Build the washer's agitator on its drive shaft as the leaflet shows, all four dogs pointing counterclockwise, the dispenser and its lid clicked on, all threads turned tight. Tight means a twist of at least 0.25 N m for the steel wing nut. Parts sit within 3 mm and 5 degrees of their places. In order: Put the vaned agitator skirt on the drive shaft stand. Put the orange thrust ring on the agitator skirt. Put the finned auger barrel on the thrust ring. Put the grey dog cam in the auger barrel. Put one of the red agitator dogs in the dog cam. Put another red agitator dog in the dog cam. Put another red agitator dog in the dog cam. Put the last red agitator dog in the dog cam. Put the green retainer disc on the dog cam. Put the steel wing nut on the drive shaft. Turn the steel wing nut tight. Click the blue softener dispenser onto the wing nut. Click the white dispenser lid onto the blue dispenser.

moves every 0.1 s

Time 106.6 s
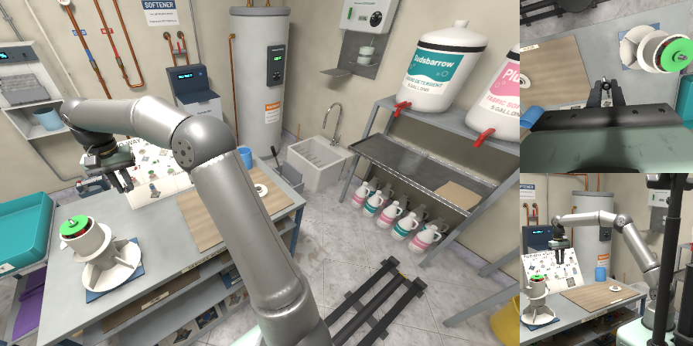C540 R398609360504600496411502454017e477546321

R458490469502485502500
R458493467501485502500
R459495467501486502500e473515494
R461501469501486502500
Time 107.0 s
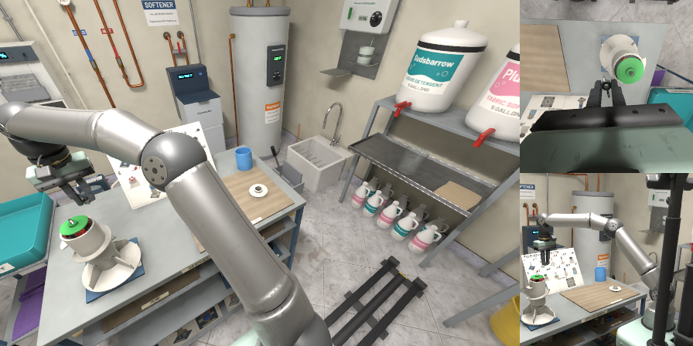C540 R379606345502600499424501435017e465551317

R467506472501487502500
R478511479501490502500
R488514489501494501500
R495509496500497501500
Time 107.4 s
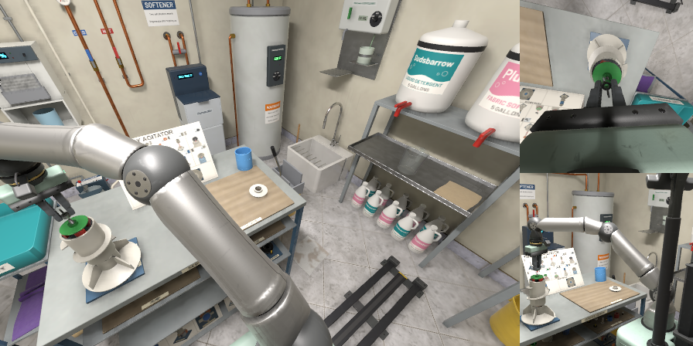C540 R370611338500600500433501426017e458556315

R499503499
hold
hold
hold
R500501500500500499500
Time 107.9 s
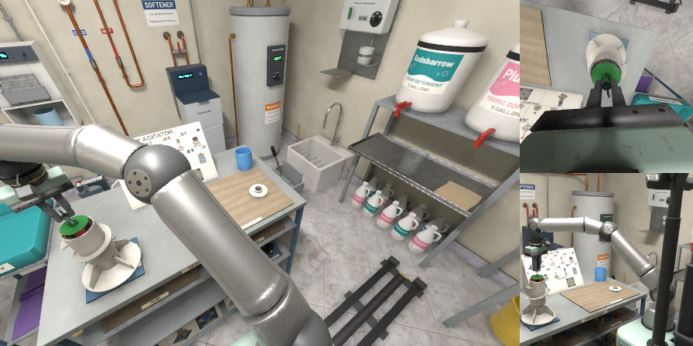C540 R370611338500600500434500425017e458555315

R501503500
R501504500
R501504500
R500504500
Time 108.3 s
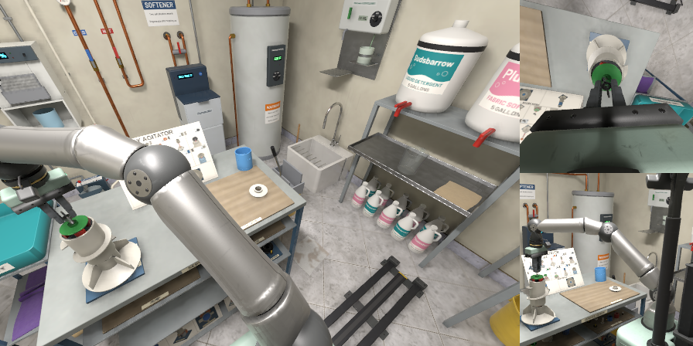C540 R370613337500600500434500425017e458556315

R500504500
R500504500
R500504500
R500504500
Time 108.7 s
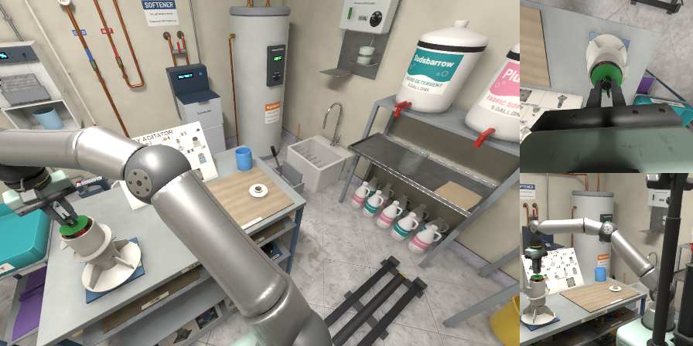C540 R370615338500600500434500425017e458556315

R500504500
R500503500
hold
hold
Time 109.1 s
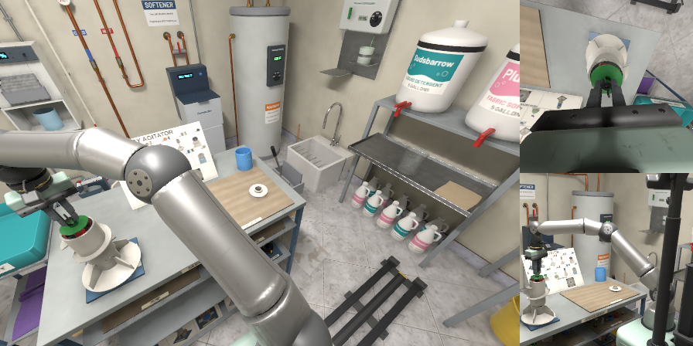C540 R370616338500600500434500425016e458556316

R500502500500523500500
R500502499500546500500
R500501499500554499500
R500501500500555500500
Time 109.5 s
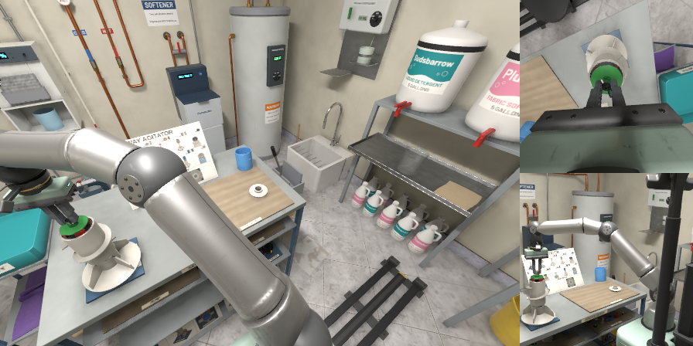C540 R370616337501600499402500482016e457555313

R499501500500555500500e498498494
R500501500500555500500
R500501500500554500500
R500501500501554500500
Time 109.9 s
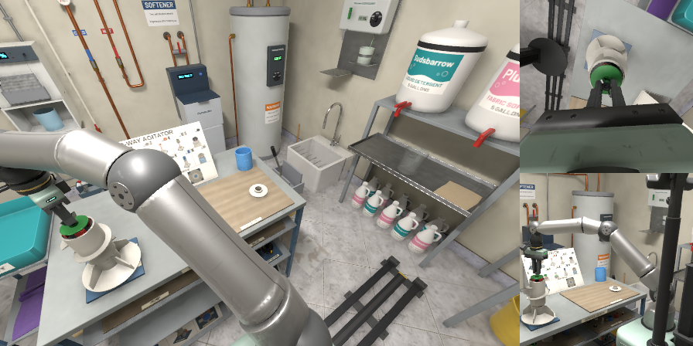C540 R370616337500600499421500562016e456554309

R500501500500554499500
R500501500500554499500
R501501500500555500500
R501501500500551500536e498499494
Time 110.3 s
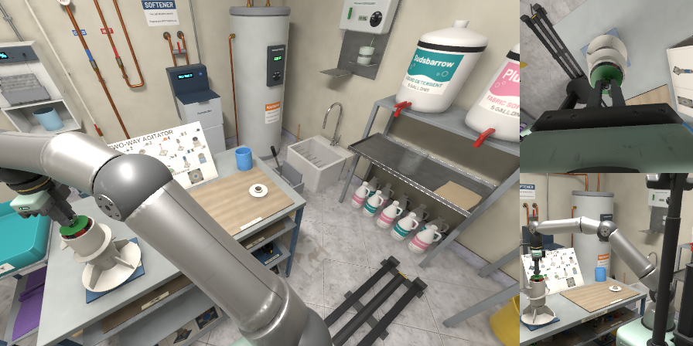C540 R370616338499600500494500600016e454553305

R501501500500531499500
hold
R500500500501501500500
hold
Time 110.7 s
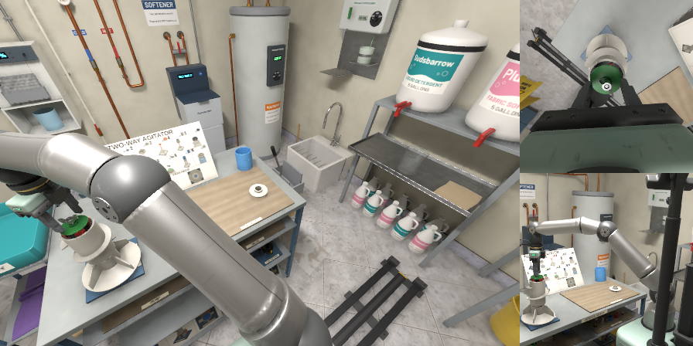C540 R370616338500600500511500599052e454553304

R500499500500500500500
hold
hold
hold
R501496497
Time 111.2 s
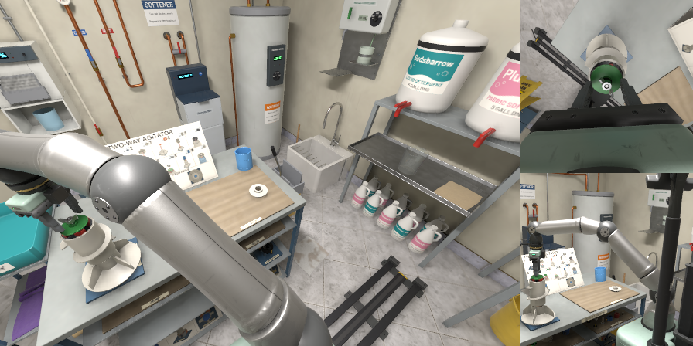C540 R370616338500600500511500599052e454553304

R503492494
R504493492
R505498492500499500500
R511500491500492500500
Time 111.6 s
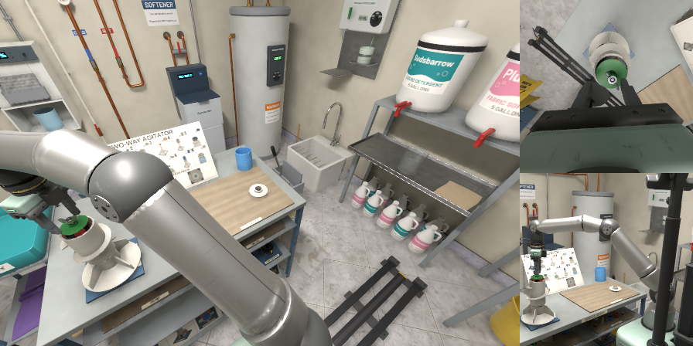C540 R372614334500600500509500600052e456550302

R517499489500484500500
R515499487500481500500
R507500485500480500500
R498500485499480499500
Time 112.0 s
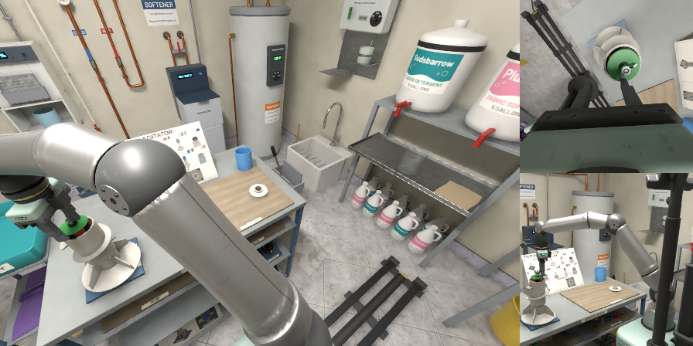C540 R377614329500600501483499599052e462544299

R490500487499481499500
R485501492500481500500
R484501497500480500500
R486501505500480500500
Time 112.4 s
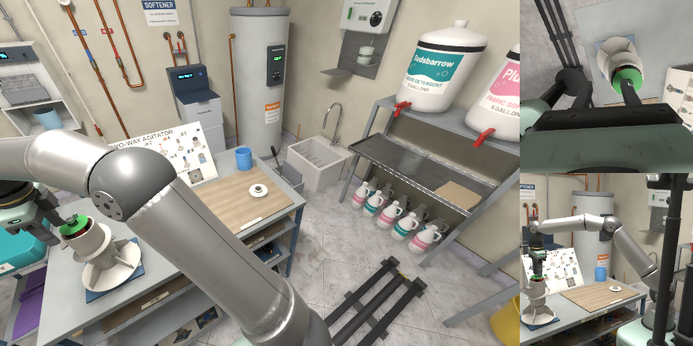C540 R371614326501600500451500587051e458547301

R491501513499480500500
R499500519499481500500
R504501523500481501500
R512500523500481501500
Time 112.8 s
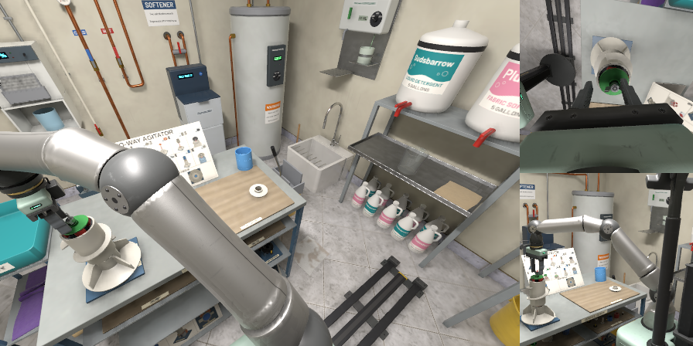C540 R371614334500600499427500569051e457551305

R518500521500481500500e515494513
R521500517501481500500e518491511
R521500510501481500500
R517500499501481500500
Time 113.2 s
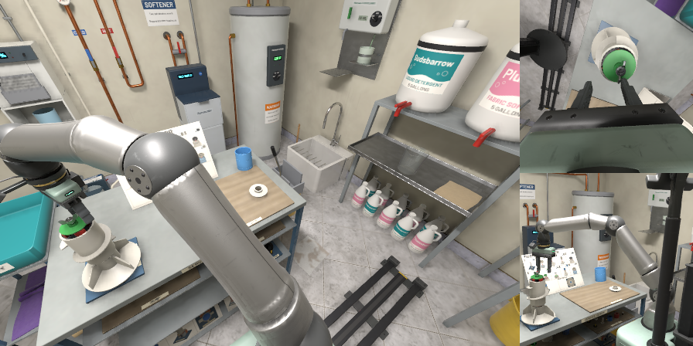C540 R380614339499600500410499544052e464547309

R514500492500481499500
R507500486500481499500
R500500484500481500500
R494500485500481500500
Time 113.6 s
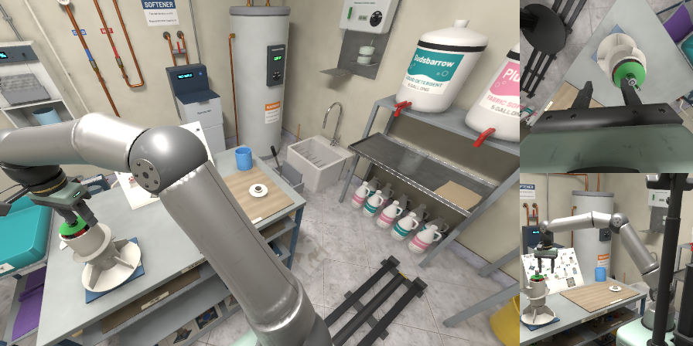C540 R382614334500600500401500516052e468544308

R489500488500480500500
R484501497500480499500
R483501506499481500500
R484501514499481500500
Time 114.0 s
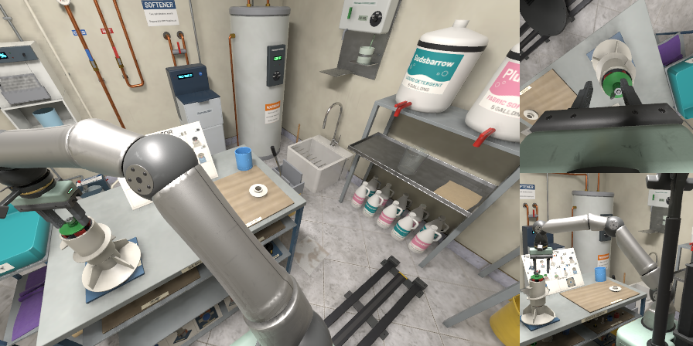C540 R376614334500600500401500485051e463548310

R487501521500481500500
R491501525500481500500
R497501528501481500500
R503500523501481501500
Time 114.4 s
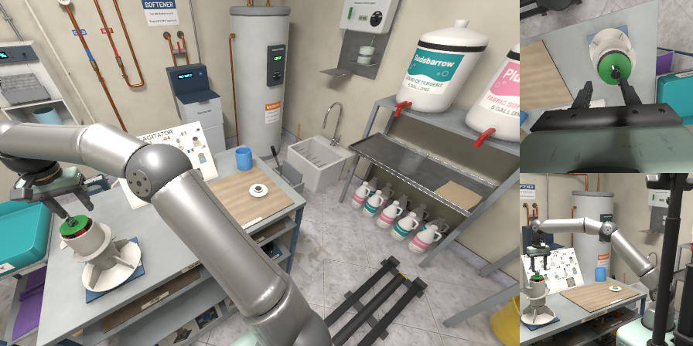C540 R373614344501600500409500459052e459555315

R509500516500481500500
R513500508500481500500
R516500502500481500500
R515500493500481500500e517488504
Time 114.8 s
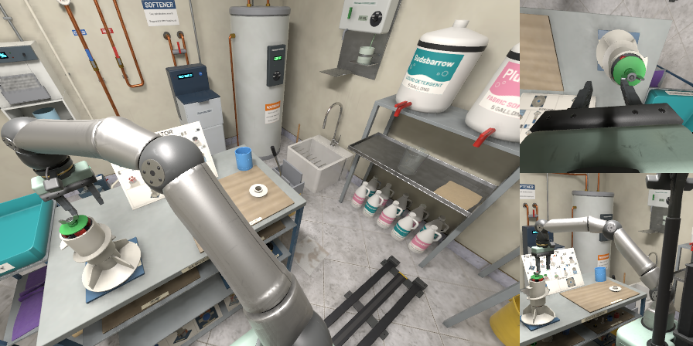C540 R378614347500600500427500431052e463553318

R510500488500481500500
R504500485500481500500
R496499485500481500500
R487500488500480499500
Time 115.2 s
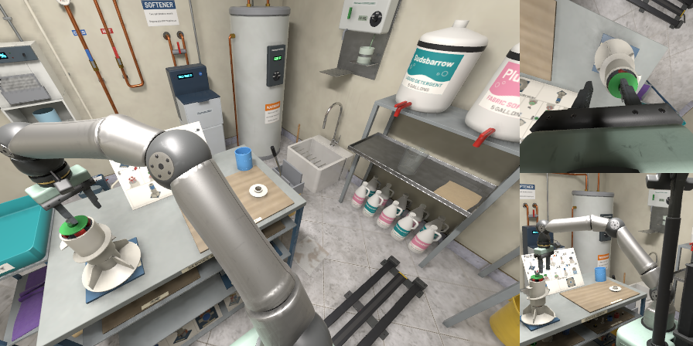C540 R379614342500600500451500413051e467551318

R480501491499480499500
R475501497499480500500
R473501504500481501500
R475501510500481501500
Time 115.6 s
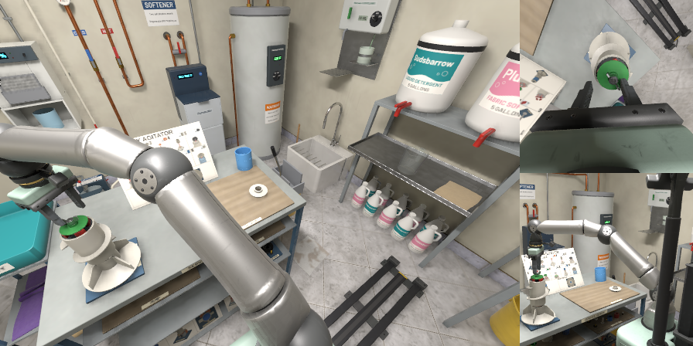C540 R368614342500600500479500402052e457559319

R481501513500481500500
R490501515500481500500
R498501516500481500500
R506500514500481500500
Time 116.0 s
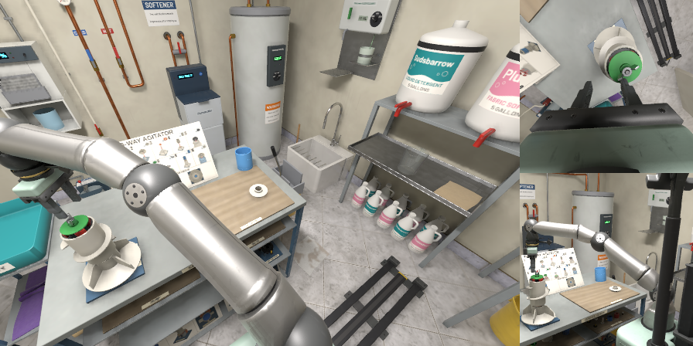C540 R365615348500600499510499400052e450569320

R513500511501481500500
R516500504501481500500
R517500498500481500500
R512500490500480500500
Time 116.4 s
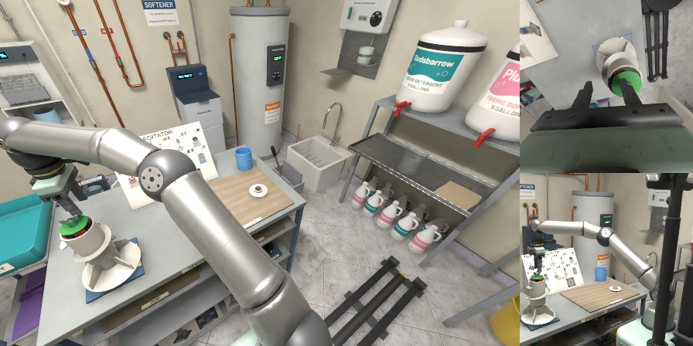C540 R371615349500600500535500406051e457563323

R505500485500480500500e509492502
R497500481500481499500
R490500478500481499500
R482500478499480500500
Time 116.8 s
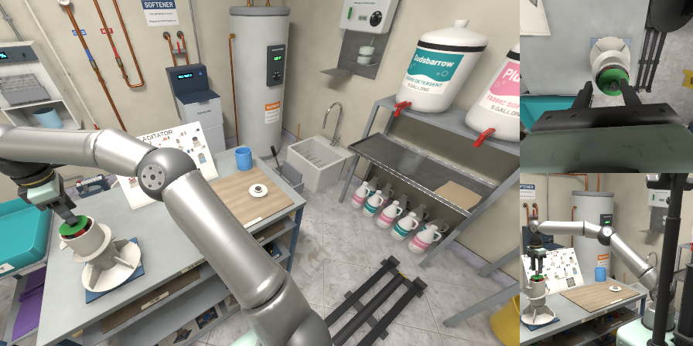C540 R369615341501600501565500424052e458562322

R480500482499482500500
R492501490500490500500
R506502497
R514504502
